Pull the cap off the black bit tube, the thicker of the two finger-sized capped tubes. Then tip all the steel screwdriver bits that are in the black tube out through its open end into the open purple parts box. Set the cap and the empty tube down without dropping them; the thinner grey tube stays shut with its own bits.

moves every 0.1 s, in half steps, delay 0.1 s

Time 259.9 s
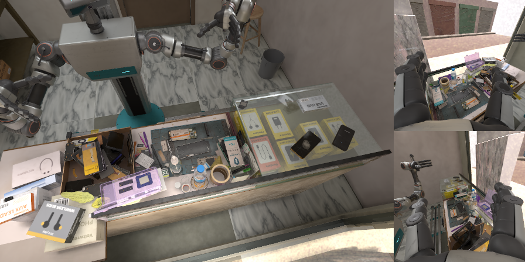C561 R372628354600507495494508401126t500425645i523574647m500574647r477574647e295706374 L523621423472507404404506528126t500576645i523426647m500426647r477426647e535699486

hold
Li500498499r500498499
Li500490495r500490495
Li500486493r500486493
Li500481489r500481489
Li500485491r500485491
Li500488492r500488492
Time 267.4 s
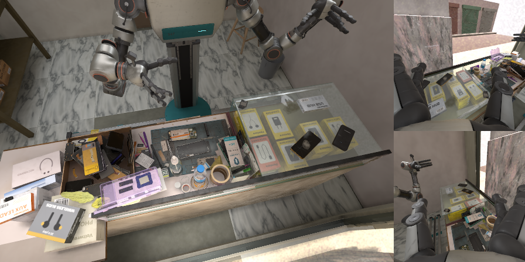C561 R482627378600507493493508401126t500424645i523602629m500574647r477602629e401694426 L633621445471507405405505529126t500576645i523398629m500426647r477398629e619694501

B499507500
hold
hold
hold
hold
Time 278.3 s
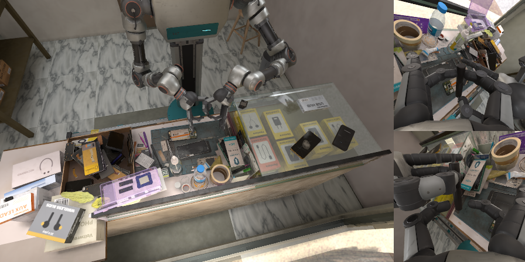C561 R515699386578552465440546435030t500475629i523602629m500523630r477602629e424715461 L517691376442551436420451533009t500516628i523416643m500490630r477416643e617679460

R504502498
hold
hold
Rt500502499m500497500 Lt500493497m500512493
Rt500504499m500495500 Lt500488493i500494496m500519487r500494496
Rt500504500 Lt500486492m500522484
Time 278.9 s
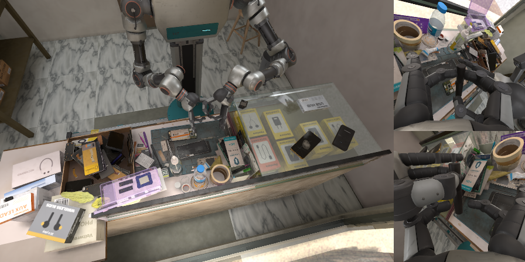C561 R516700385578552465440546435028t500476629i523602629m500522630r477602629e425715461 L517691376442551436420451533008t500516628i523416643m500490630r477416643e617679461

Rt500504500m500495500 Lt500485492i500495497m500523484r500495497
Rt500503500m500495500 Lt500485492
Rt500503500m500495500
Rt500503500m500495500
Rt500504500m500495500
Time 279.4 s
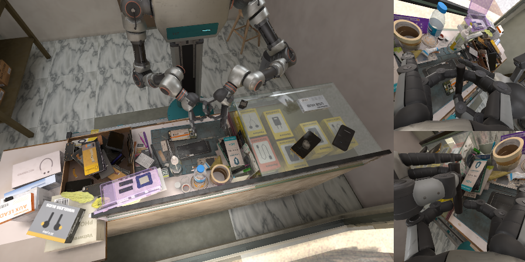C561 R516700385578552465440546435016t500480629i523602629m500514630r477602629e425715461 L517691376442551436420451533007t500515628i523411640m500490630r477411640e617679461

Rt500504499m500495500
Rt500502499m500498500
Rt500505497i500498502m500492495r500498502
Rt500510493i500495504m500483488r500495504
Rt500514490i500494505m500478483r500494505
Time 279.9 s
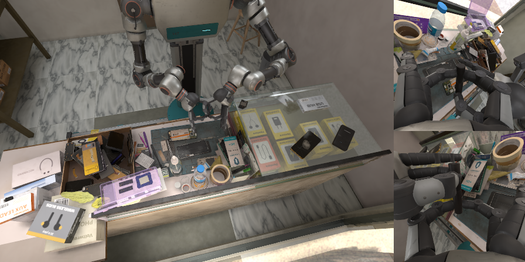C561 R516700385578552465440546435009t500483629i523601630m500510630r477601630e425715461 L517691376442551436420451533007t500515628i523411640m500490630r477411640e617679461

Rt500514491i500494505m500479485r500494505
Rt500514492i500494505m500478486r500494505
Ri500493505r500493505
Ri500493504r500493504
Ri500493504r500493504
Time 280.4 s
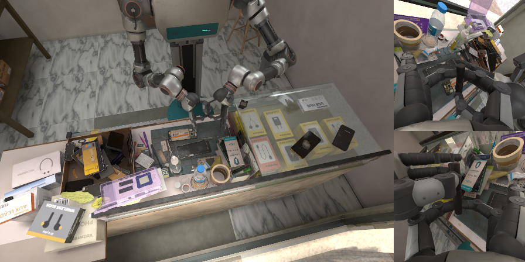C561 R516700385578552465440546435007t500484628i523592638m500509629r477592638e425715461 L517691376442551436420451533007t500515628i523411640m500490630r477411640e617679460

Ri500493504m500478485r500493504
Ri500493504r500493504
Ri500493504r500493504
Ri500494503r500494503 L501498497
L500496496
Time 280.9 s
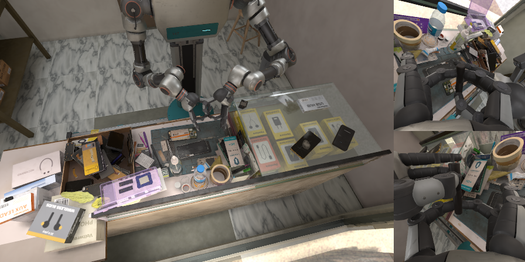C561 R516700385578552465440546435007t500484628i523581644m500509629r477581644e425715461 L517691376442551436420451533007t500515628i523411640m500490630r477411640e617679460

L502494495
L501492493
L503490490
L503490492
L501492493
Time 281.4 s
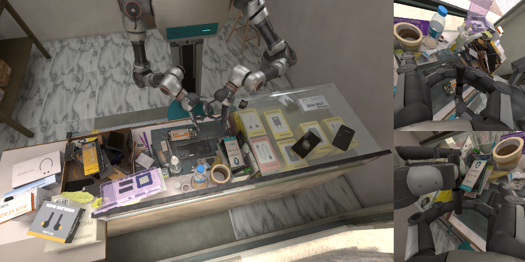C561 R516700385578552465440546435007t500484628i523579645m500509629r477579645e425715461 L517689374442551436420451533007t500515628i523411640m500490630r477411640e617678459

L501494493
L501492493
L501490493
L503490492
L503492492
